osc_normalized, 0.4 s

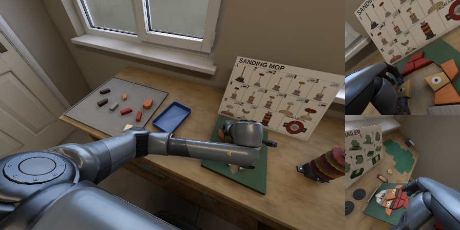R 488 -586 1181, -12 21 -97, -13 -97 -19, 96, tips 17 -13 122, 29 106 123, 6 107 125, -18 107 121. L 521 -86 818, 0 0 -100, -98 -20 0, 14, tips 17 -25 108, 26 -66 109, 6 -45 63, -14 -42 56. Base. Head 22 48. Camera 123 29 1342, 62 25 -74, 37 -93 0

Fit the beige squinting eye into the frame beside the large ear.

[0.000, 0.000, 0.000, 0.000, 0.000, 0.000, -1.00, 0.000, 0.000, 0.000, 0.000, 0.000, 0.000, 0.000, 0.000, 0.000, 0.000, 0.000, 0.000, 0.003, -0.002, -0.037, 0.006, -0.013, 0.000, 1.00, 0.000, 0.000, 0.000, 0.000, 0.000, 0.000, 0.000, 0.000, 0.000, 0.000, 0.000, 0.000, 0.000, 0.000, 0.000, 0.000, 0.000]
